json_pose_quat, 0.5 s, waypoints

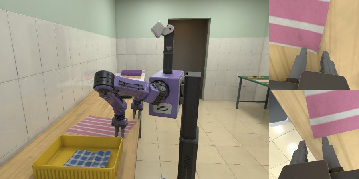R 314 -139 47, 5 0 -100, 100 0 5, 31. L 323 181 44, 4 0 -100, -100 0 -4, 29. Base. Camera -131 1124 616, 33 -91 -24, -94 -34 -1
{"right": {"position": [0.314, -0.139, 0.047], "rotation": [0.018, 0.706, 0.707, 0.017], "gripper": 0.031}, "left": {"position": [0.323, 0.181, 0.044], "rotation": [0.012, -0.708, 0.706, -0.015], "gripper": 0.029}, "base": [0.000, 0.000, 0.000]}

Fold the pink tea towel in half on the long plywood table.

{"right": {"position": [0.322, -0.135, 0.027], "rotation": [0.013, 0.707, 0.707, 0.015], "gripper": 0.028}, "left": {"position": [0.321, 0.180, 0.029]}}
